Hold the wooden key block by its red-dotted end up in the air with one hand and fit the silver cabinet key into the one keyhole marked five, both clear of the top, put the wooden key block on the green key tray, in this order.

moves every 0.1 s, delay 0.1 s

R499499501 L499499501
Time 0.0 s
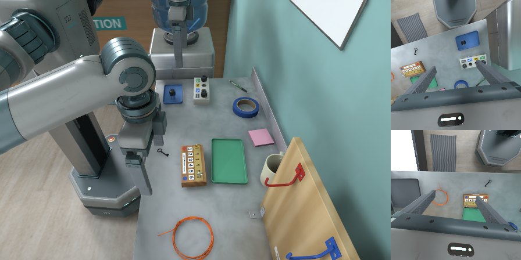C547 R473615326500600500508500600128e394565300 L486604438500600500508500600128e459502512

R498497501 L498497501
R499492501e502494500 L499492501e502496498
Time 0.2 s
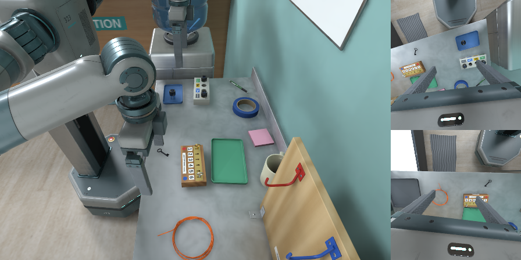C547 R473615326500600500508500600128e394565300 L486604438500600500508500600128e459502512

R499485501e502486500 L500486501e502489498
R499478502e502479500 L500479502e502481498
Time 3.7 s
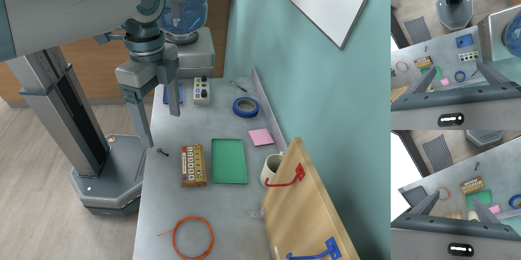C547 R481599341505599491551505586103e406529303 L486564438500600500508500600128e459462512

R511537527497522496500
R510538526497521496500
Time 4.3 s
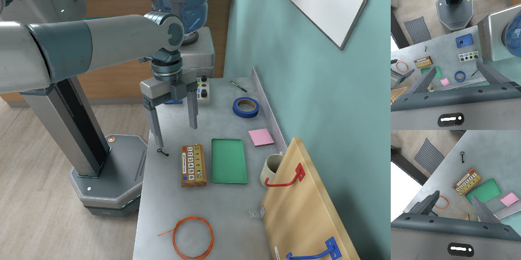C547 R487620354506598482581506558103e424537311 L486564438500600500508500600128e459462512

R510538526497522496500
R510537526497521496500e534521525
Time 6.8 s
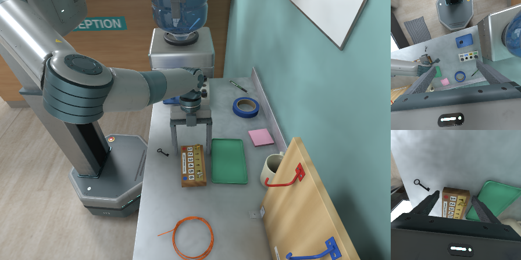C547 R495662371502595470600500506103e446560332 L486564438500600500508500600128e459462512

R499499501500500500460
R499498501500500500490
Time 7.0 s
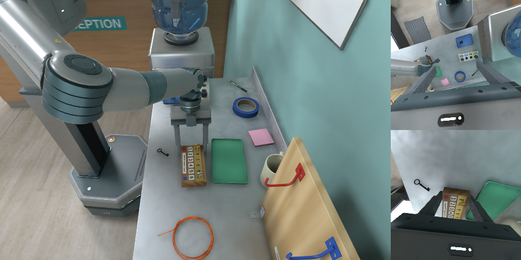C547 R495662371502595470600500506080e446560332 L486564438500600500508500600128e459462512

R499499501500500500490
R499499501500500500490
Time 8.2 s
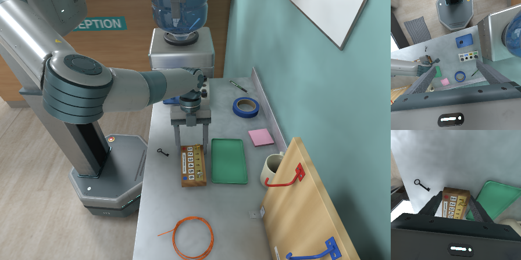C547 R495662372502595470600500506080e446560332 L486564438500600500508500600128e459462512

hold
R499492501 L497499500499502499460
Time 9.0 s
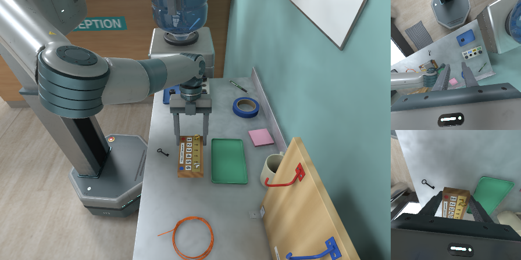C547 R494649376498596471600500494080e448555332 L482564433504600496532502595022e459463512

R496469530499521500500 L485501485496521496500
R496470531499522500500 L485501485497521496500
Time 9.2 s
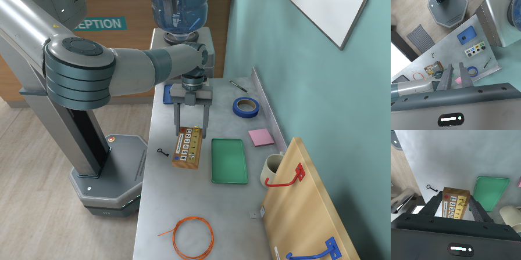C547 R494643381494596471598500480080e451553335 L480565430506600493544504590022e459463511

R496470531499522500500 L485501485497522496500
R495471531500522500500 L485502485497522496500e505506497
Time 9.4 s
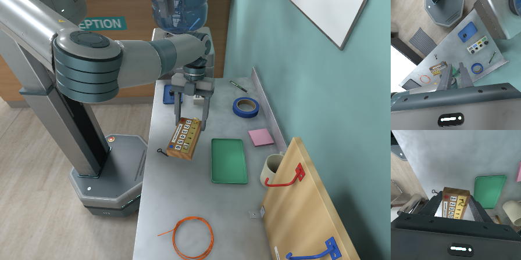C547 R493638387490596472594500467080e453552338 L477565427507599491556503583022e460463511

R496470531500522500500 L485502485496522496500e505506497
R496470532500522500500 L485501485496521496500
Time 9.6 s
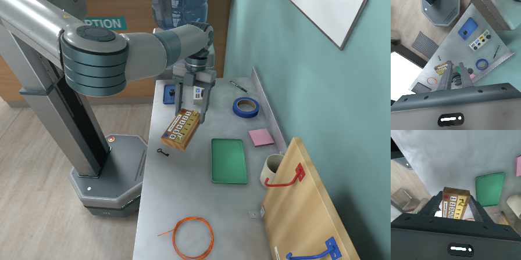C547 R493633392487596474589500454080e456550341 L475566424508599488567504574022e460464510

R496470532499522500500 L484501485496521496500
R496471532499522500500 L484501485497521496500
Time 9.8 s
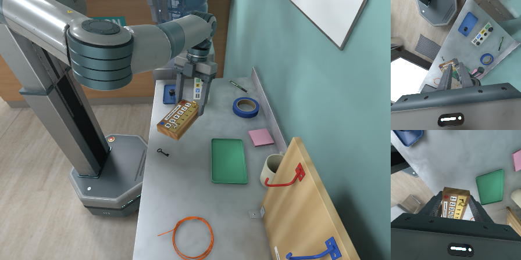C547 R492628398483596476581500442080e458549344 L472566421509598484576503565022e461465510

R496471532499522500500 L485502485497522496500
R496470532500522500500 L485502485497522496500e508510496
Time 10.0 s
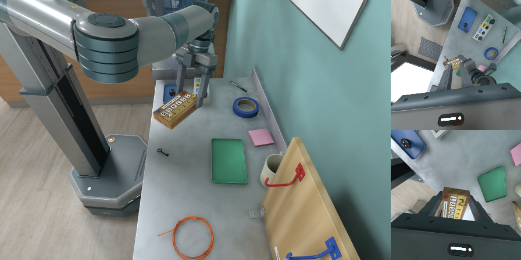C547 R492623403480596479573500431080e460548347 L470567418509598482584502554022e462466509

R496470532500522500500e512488517 L485503485496521496500e507510496
R496470532500522500500e513478518 L487509487497517497500e508511494
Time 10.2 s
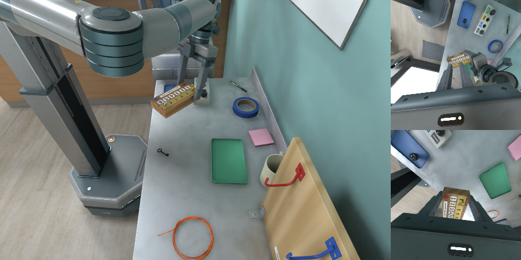C547 R492618409478596482562500422080e462546349 L467567415509597478591501542022e463467508

R496471532499522500500e512474518 L489518489497513498500e510515491
R497471531499521500500e511478517 L493529492498508499500e511518487
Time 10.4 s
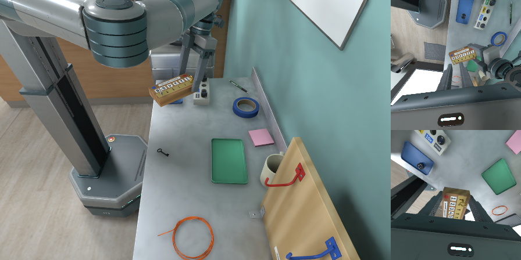C547 R491613414475596485551499414080e464541352 L465570413508597476594500533022e464469507

R497473529500520501500e509485515 L497538494499505499500e511520484
R497478523500516501500 L500542496e510521482
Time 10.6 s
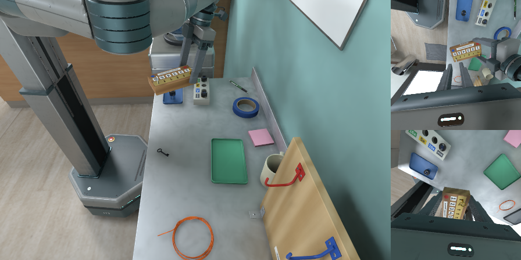C547 R491609420474596488539499408080e466538354 L465577412508597475595500530022e466472504

R498485516500511501500 L500541496e510520482
R498491509500506500500 L500532497
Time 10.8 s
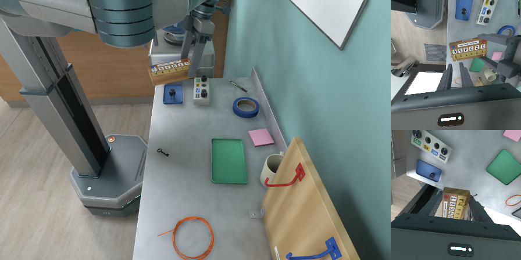C547 R491606423472596491531500405080e467536356 L465584411508597475596500529022e467476500

L499522499
L499511501
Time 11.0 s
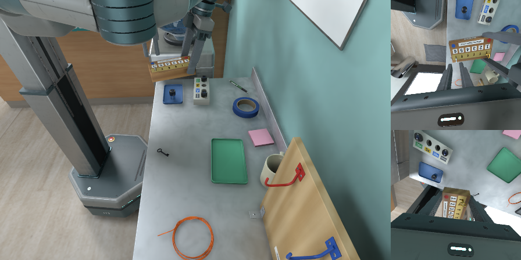C547 R491605424473596491529500404080e467536356 L465589410507597475596500529022e468478498

hold
R499498502
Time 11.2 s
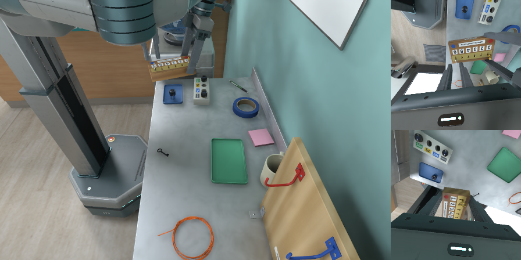C547 R490605424473596492529500404080e467536356 L465590410508597475596500529022e468478497

R499498502499500501500
hold
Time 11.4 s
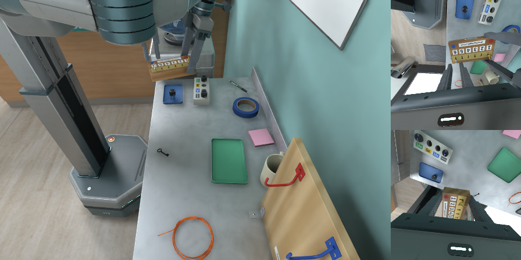C547 R491605424472596491529500404080e467536356 L465590410508597475596500529022e468478497

hold
hold
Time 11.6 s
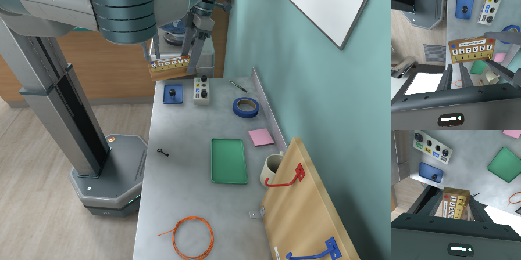C547 R491605424472596491529500404080e467536357 L465590410508597475596500529022e468478497

L498499501
L499501501
L499504502
L500509503
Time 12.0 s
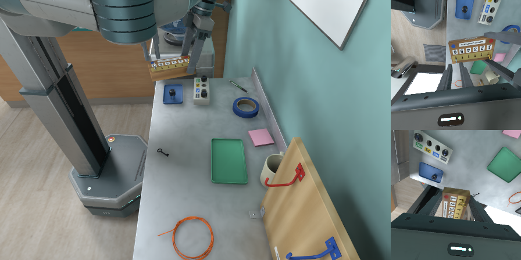C547 R490605424472596491529499404080e467536356 L465591410508597475596500529022e469479497

L500514503500500499500
L500515503
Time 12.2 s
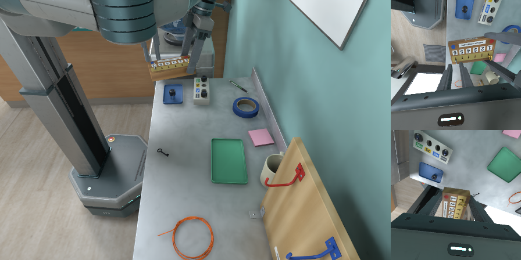C547 R490605424472596491529499404080e467536356 L466593410508597475596500529022e469480497

L499513502
L499508501
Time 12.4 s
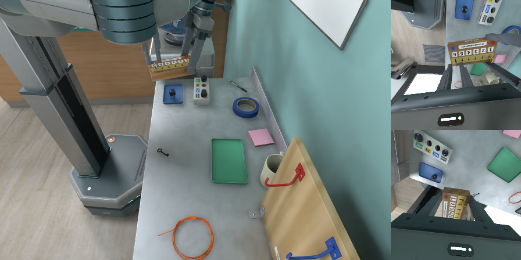C547 R491605424472596491529499404080e467536357 L466596411508597475596499529022e469481495

hold
hold
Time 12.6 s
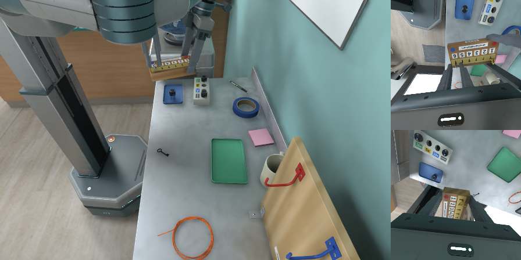C547 R491605424472596491529500404080e467536356 L466597411508597475596499529022e470481495

hold
L499499502500500500478
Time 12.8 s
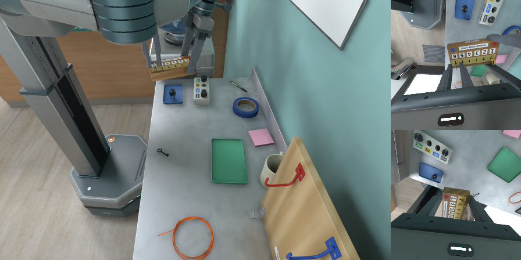C547 R491605424472596491529500404080e467536356 L466597411508597475596499529022e470481495

hold
hold
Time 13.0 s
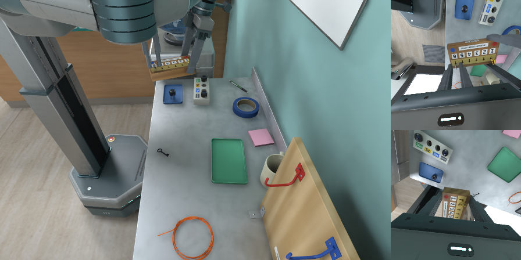C547 R491605424472596491529499404080e467536357 L466597411508597475596499529002e470481495

hold
hold
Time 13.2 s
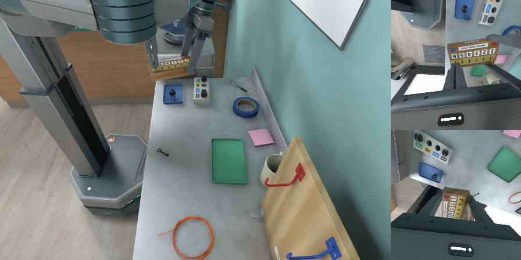C547 R491605424472596491529500404080e467536357 L466597411508597475596499529003e470481495

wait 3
L497498502
hold
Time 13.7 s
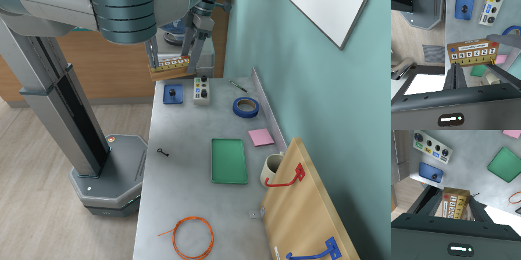C547 R490605424472596491529500404080e467536357 L466597411508597475596499529003e470481495

hold
L498499502
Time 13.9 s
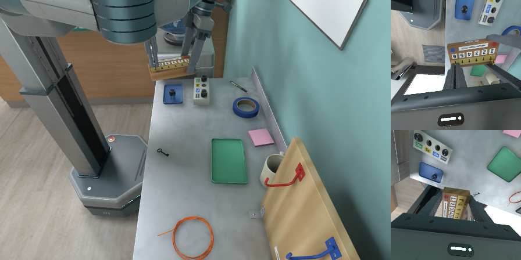C547 R490605424472596491529500404080e467536357 L466597411509597475596499529003e469481495

R499498501500499500500
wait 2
L498496502e499499501
L498492502
